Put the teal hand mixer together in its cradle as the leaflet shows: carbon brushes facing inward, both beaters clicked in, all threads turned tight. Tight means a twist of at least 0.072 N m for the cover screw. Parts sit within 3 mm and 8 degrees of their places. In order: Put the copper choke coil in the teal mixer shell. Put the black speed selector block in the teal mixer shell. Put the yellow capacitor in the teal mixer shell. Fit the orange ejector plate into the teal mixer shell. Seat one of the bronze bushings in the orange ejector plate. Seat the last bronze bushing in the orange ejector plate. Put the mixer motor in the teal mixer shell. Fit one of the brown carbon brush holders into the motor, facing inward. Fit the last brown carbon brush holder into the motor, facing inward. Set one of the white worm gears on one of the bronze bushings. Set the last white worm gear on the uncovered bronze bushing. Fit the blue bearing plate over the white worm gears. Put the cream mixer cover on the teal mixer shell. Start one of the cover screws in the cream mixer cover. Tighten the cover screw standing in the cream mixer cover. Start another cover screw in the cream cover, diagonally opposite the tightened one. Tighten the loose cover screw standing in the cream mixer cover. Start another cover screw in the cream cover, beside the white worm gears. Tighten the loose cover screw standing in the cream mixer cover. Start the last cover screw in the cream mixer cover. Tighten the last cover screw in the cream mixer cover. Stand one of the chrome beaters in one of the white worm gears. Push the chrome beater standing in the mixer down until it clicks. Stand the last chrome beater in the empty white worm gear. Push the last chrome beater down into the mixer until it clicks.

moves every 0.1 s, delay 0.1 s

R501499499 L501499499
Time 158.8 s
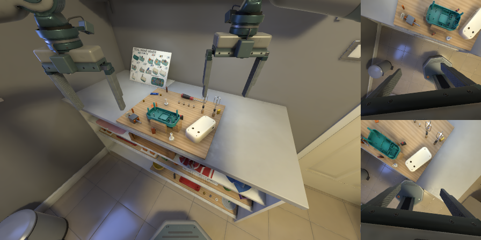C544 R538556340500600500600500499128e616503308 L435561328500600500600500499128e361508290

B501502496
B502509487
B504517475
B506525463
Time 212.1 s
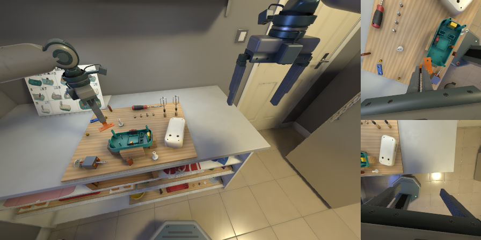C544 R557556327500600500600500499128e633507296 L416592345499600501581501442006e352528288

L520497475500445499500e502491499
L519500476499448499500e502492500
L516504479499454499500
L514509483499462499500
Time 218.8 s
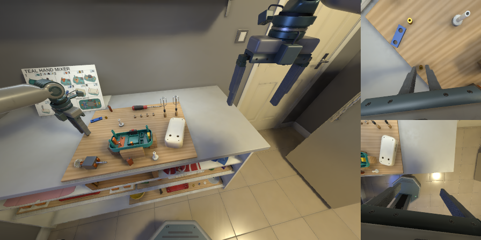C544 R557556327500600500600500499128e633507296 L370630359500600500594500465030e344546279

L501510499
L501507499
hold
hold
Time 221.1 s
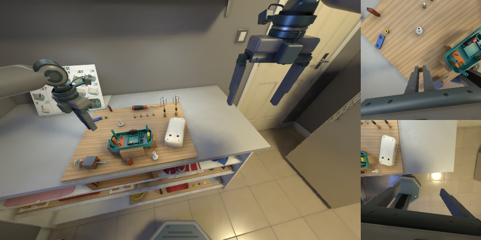C544 R557556327500600500600500499128e633507296 L403603344500600501594501465012e346534280

L563479469
L560484471
L554491474
L546498478
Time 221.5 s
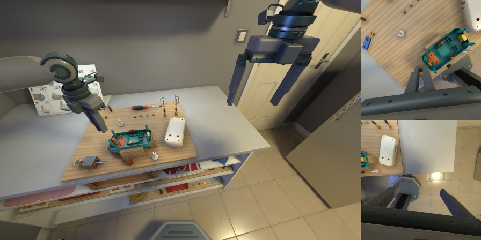C544 R556556327500600500600500499128e633507296 L422597335500600501594501465012e351528288

L534506484
L522511489
L512510493
L505506496
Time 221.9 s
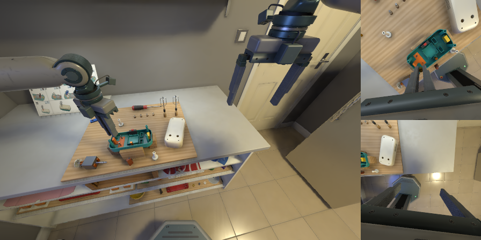C544 R556556327500600500600500499128e633507296 L431600331500600500594500465012e355527293

hold
hold
hold
L500507499e502500502
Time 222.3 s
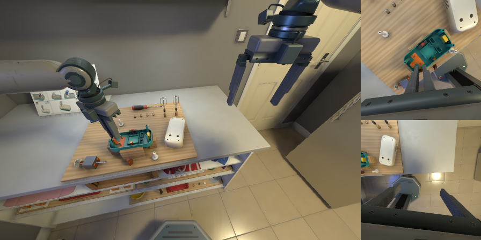C544 R556556327500600500600500499128e633507296 L431601331500600500594500465012e355528293

L500514500
L500519500
L500520499
L500517499
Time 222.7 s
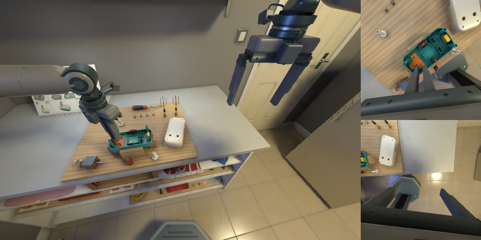C544 R557556327500600500600500499128e633507296 L431607331500600500594500465012e355529294

L501515499
L500513499
L500512499
hold
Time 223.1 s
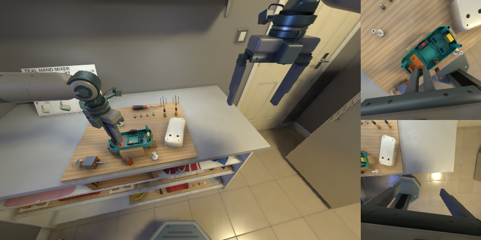C544 R556556327500600500600500499128e633507296 L431611331500600500594500465012e355532295

hold
hold
hold
hold
L501504499
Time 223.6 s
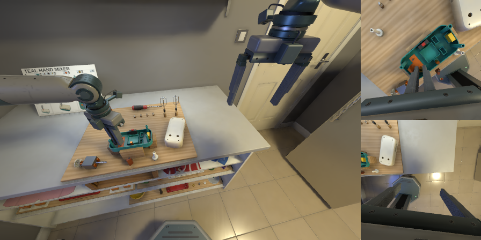C544 R556556327500600500600500499128e633507296 L431612331500600500594500465012e355532295

L501509499
L500511499
L500510499
L500508499
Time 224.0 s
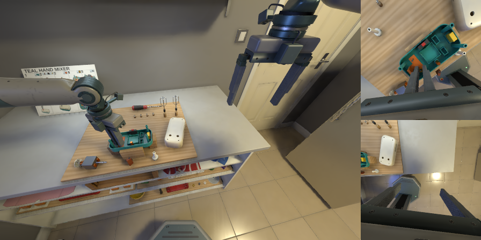C544 R556556327500600500600500499128e633507296 L431615331500600500594500465012e355534295

L500506498
hold
hold
hold
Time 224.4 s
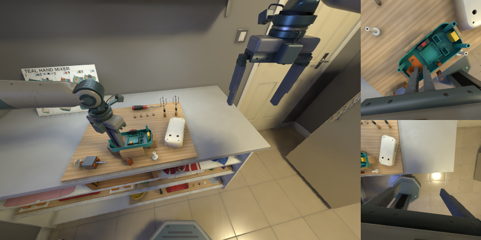C544 R556556327500600500600500499128e633507296 L431616331500600500594500465012e355534296

L500501499500500500510
L500501499500500500507
hold
hold
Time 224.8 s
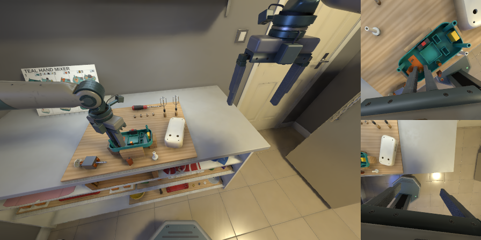C544 R557556327500600500600500499128e633507296 L431617331500600500594500465019e355535295

L501497499
L501489499
L501479499
L500465499e502481496
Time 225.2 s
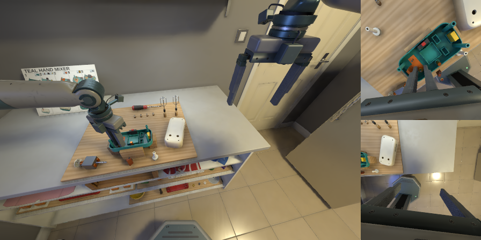C544 R556556327500600500600500499128e633507296 L431613331500600500594500465019e355534295

L498455501500501500500
L491453510500506500500
L482459521500511500500
L471475534500517500500
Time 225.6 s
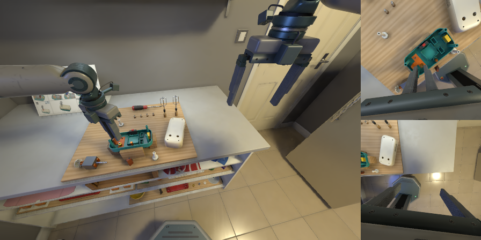C544 R556556327500600500600500499128e633507296 L428600335501600501591500458019e354528292

L463491544500521500500
L458504549500524501500
L456511552500525501511e501512506
L455515552500525501500e503511508
